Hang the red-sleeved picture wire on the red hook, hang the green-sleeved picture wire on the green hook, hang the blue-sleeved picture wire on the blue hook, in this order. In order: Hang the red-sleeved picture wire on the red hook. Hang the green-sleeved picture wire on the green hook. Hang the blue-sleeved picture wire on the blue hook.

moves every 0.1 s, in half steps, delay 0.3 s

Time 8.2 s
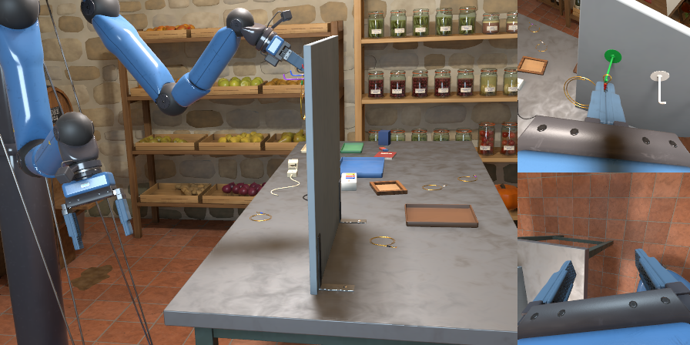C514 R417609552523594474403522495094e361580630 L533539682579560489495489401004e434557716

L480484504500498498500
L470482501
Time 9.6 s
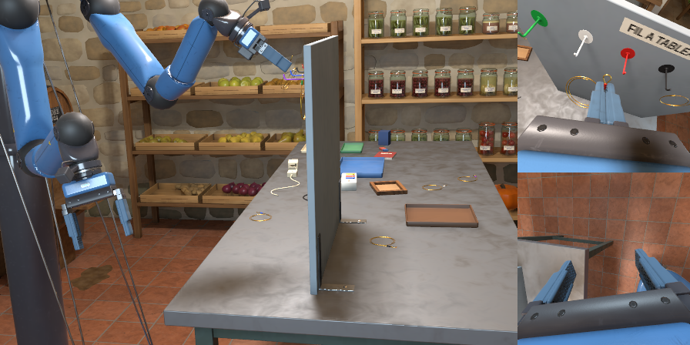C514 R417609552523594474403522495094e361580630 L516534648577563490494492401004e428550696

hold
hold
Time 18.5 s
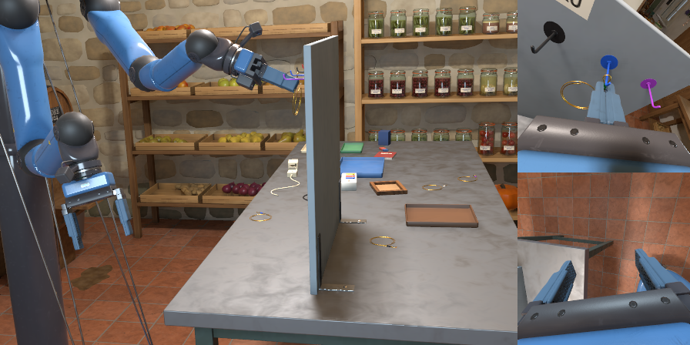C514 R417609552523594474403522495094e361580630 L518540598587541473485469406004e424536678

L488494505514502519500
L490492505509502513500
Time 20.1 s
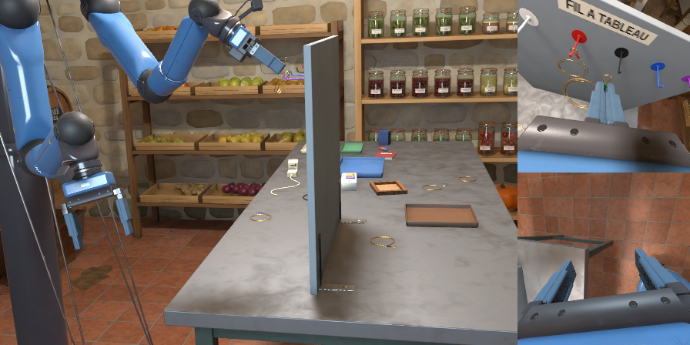C514 R417609552523594474403522495094e361580630 L513533631576562481487486402004e426545688

L521500609
L523500608502496502500
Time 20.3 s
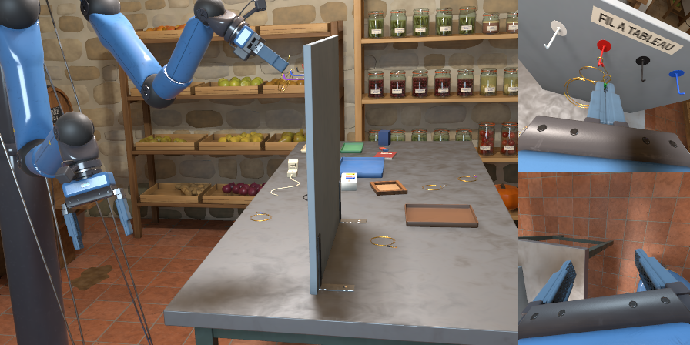C514 R417609552523594474403522495094e361580630 L515533642577562482488486402004e427549694

L523502606
L521500601
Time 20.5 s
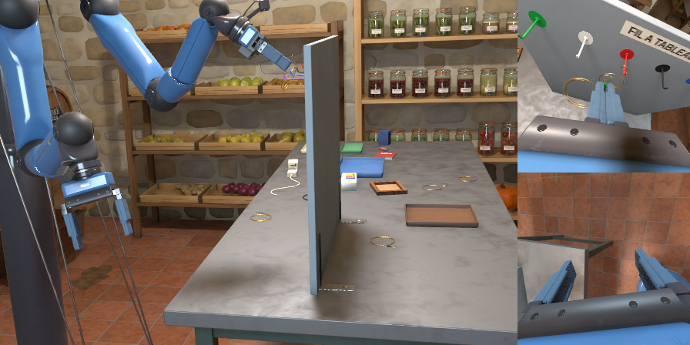C514 R417609552523594474403523495094e361580630 L516533651577562482489486402004e429553700

L516500589500498500500
L511500563
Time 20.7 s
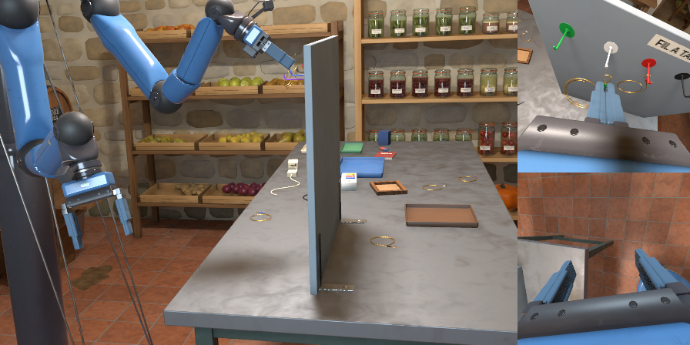C514 R417609552523594474403522495094e361580630 L520533666577562484490487401004e430555706

L507500540
L504498518502498500500
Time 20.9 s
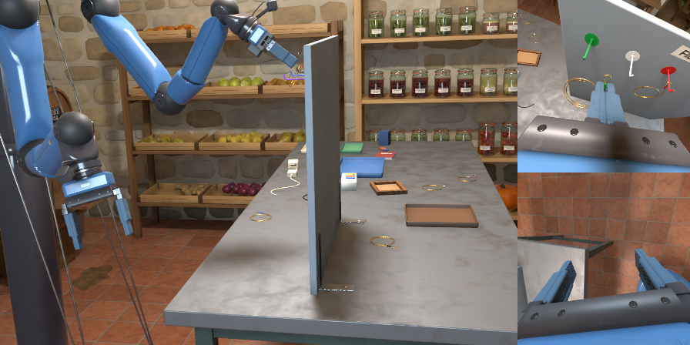C514 R417609552523594474403522495094e361580630 L522533677577562484490487401004e432557711

L500500504
hold
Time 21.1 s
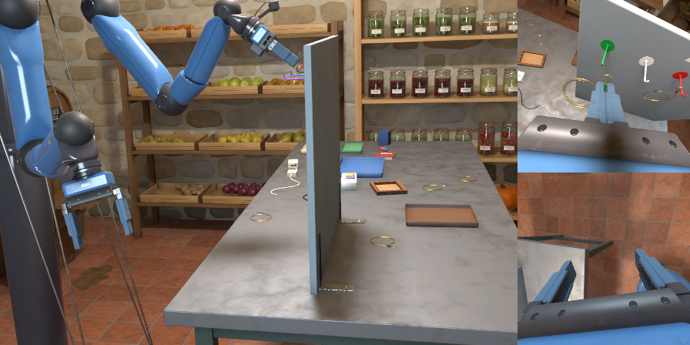C514 R417609552523594474403522495094e361580630 L523534683577562484491487401004e433558715

hold
hold
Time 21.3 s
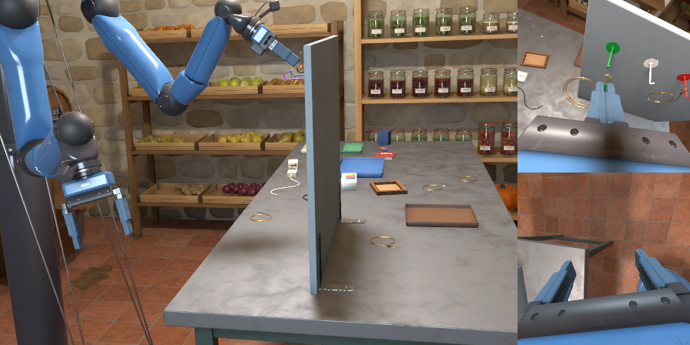C514 R417609552523594474403522495094e361580630 L524533684577562485491487401004e433558716

hold
hold
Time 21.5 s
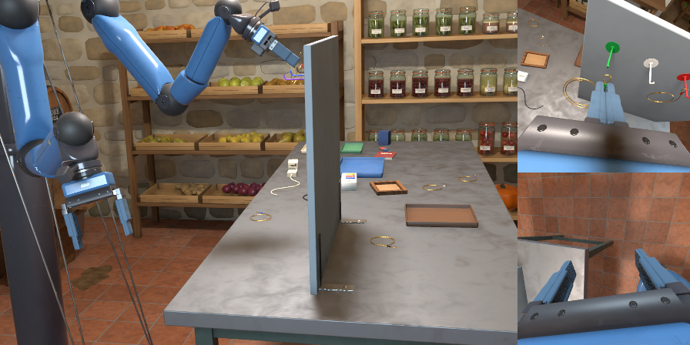C514 R417609552523594474403522495094e361580630 L524534684577562486491488401004e433558716

hold
hold
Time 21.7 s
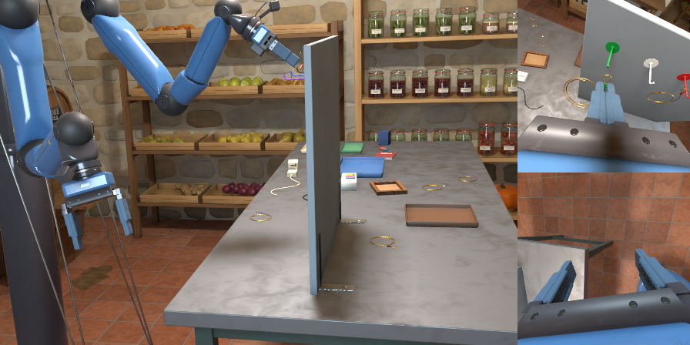C514 R417609552523594474403522495094e361580630 L524534684577562486492488401004e433558716

L510502497502500500500
L520506496504500500500
L528510496504498502500
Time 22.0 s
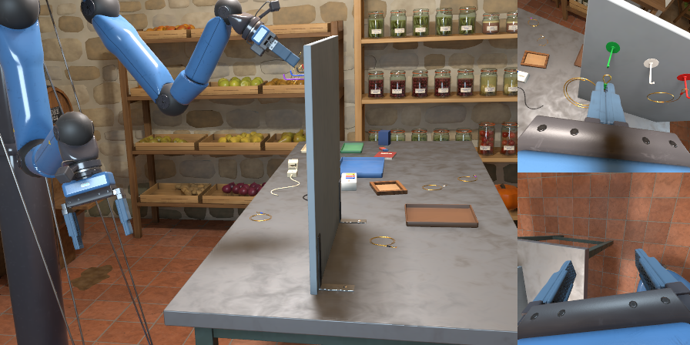C514 R417609552523594474403522495094e361580630 L524534684577562486492488401004e433558716

L530510495504498502500
L522510496
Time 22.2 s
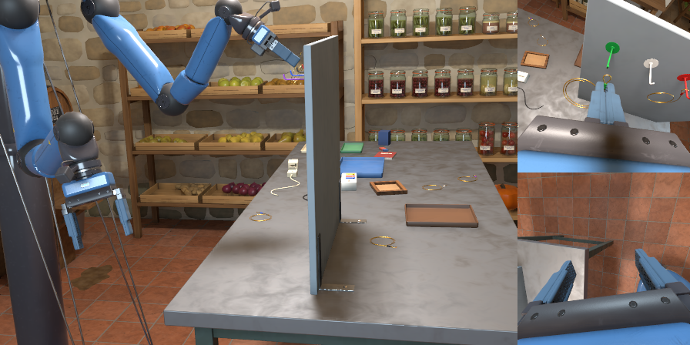C514 R417609552523594474403522495094e361580630 L524534684577563486491488401004e433558716

L514510497
L508510497
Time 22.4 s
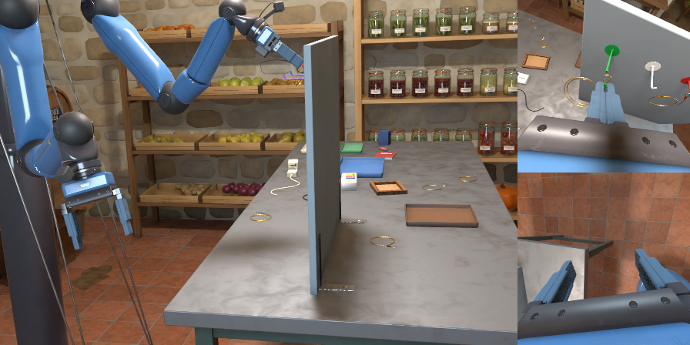C514 R417609552523594474403522495094e361580630 L527535684576563487492490401004e434557716

L506510499500500498500
L508510499499500494500
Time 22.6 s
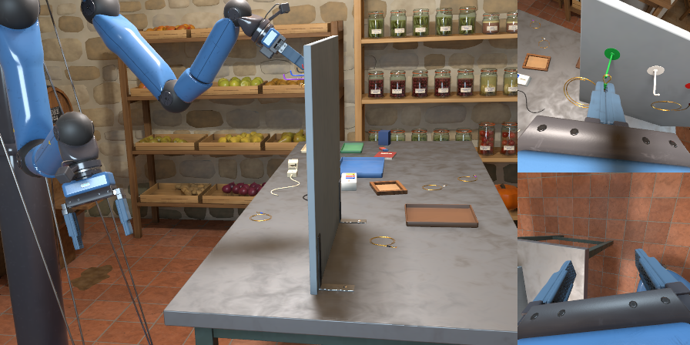C514 R417609552523594474403522495094e361580630 L530536683576564488493491401004e435556715

L508508499497500490500
L510506497492498483500
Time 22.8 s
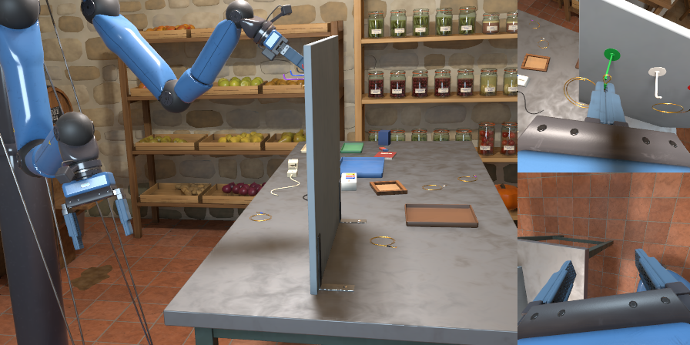C514 R417609552523594474403522495094e361580630 L531537683576564488493491401004e435556715

L512504495486496477500
L514502495482496473500
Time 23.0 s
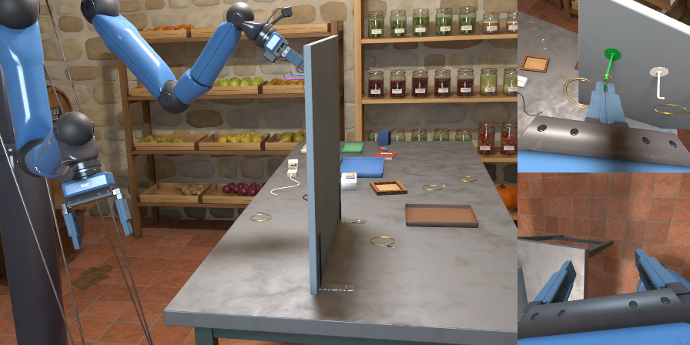C514 R417609552523594474403522495094e361580630 L532539683577562488492491401004e435557716

L516502495480496472500
L516502495478496472500
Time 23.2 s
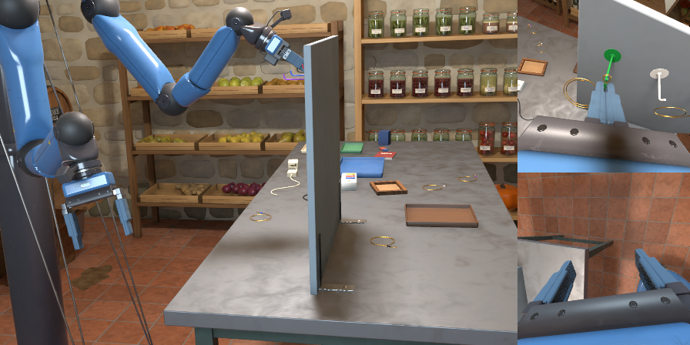C514 R417609552523594474403522495094e361580630 L533539682581557487492489401004e432559717

L515502493478498474500
L512502495480498478500
